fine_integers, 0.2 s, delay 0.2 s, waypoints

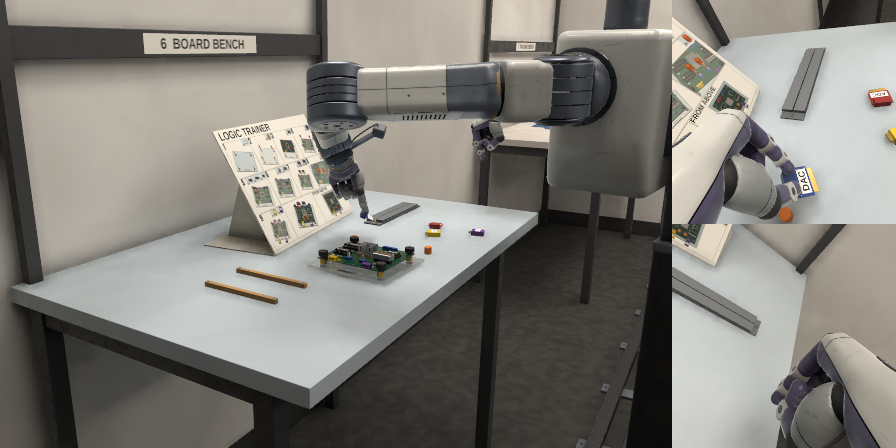R 471 -310 162, 0 0 -100, 100 0 0, 0, tips 21 45 80, 17 48 124, 6 44 74, -10 40 66, -23 39 60. L 563 83 81, -24 -25 -94, -71 71 0, 2, tips 14 -33 125, 16 -56 126, 6 -45 62, -10 -43 56, -22 -42 51. Base. Camera -325 1189 433, 64 -72 -27, -75 -66 0
47075,-31046,16205,-22178,-22222,4,0,2091,4453,8000,1723,4768,12430,593,4364,7436,-1019,4023,6601,-2262,3870,5994,56252,8280,8123,10727,-25952,1975,227,1410,-3303,12460,1633,-5579,12569,641,-4479,6230,-1004,-4320,5577,-2194,-4208,5106,0,0,0

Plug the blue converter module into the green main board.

47068,-31014,16222,-22180,-22224,7,0,2086,4445,7993,1730,4788,12442,589,4345,7541,-1022,4022,6666,-2263,3845,6013,55797,8660,8587,8723,-27317,1286,29,1573,-4378,12138,1741,-4547,12203,637,-4481,6310,-1014,-4345,5550,-2157,-4211,5121,0,9,1
